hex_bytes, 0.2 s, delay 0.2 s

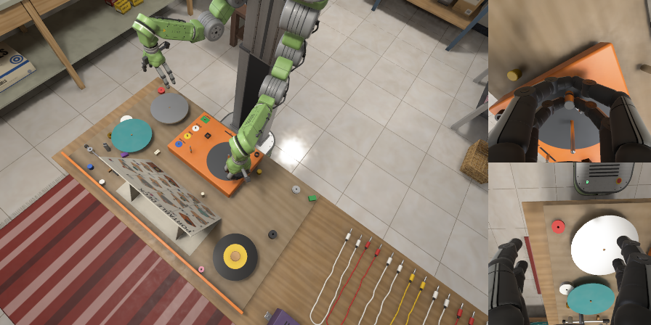R -304 957 883, 0 100 0, 79 0 -61, 126, tips 18 -74 147, 18 74 147, -18 74 147, -18 -74 147. L 67 1020 430, 0 100 0, -93 0 -37, 0, tips 18 8 142, 18 -3 140, -18 -12 146, -18 12 145. Base. Camera 1114, 9 90 43, 100 -10 0

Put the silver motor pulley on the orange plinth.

8008008008008008000008008008008008008008008008008008008008017FF80B800800800FFF8008AC84E80071C87A80071B88B8008E688C800800800
